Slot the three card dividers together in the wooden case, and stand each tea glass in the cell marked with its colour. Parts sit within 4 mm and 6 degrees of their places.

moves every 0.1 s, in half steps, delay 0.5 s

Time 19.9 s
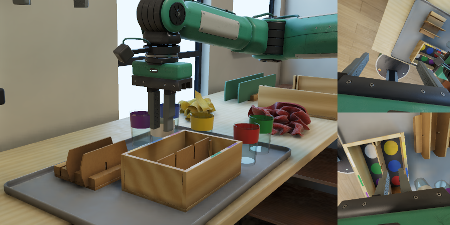C513 R493550433502600500418501557022e562508495 L461492381500600501537499593110e481452291

R464506497
R484504500
hold
hold
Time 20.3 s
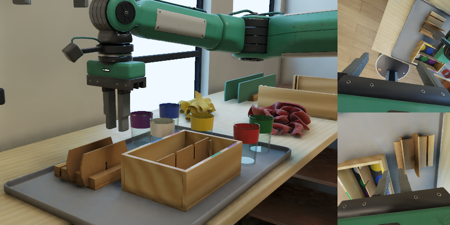C513 R472550431502600500418502557022e549507484 L461492381500600501537499593110e481452291

hold
R502510498
R502524498
R502546500
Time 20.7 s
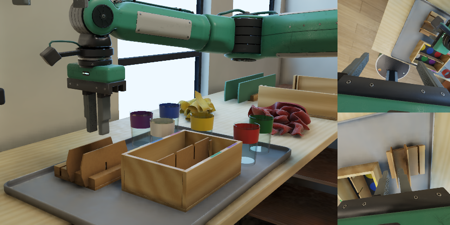C513 R465551430502600500418501557022e543506479 L461492381500600501537499593110e481452291

R502558500
R504550501
R504532499
R502514500
hold
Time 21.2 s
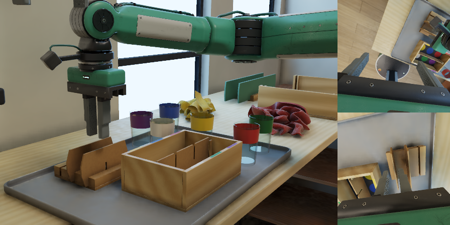C513 R465554430501600500418501557022e543508479 L461492381500600501537499593110e481452291

hold
R502498498
R502498498500500500478
hold
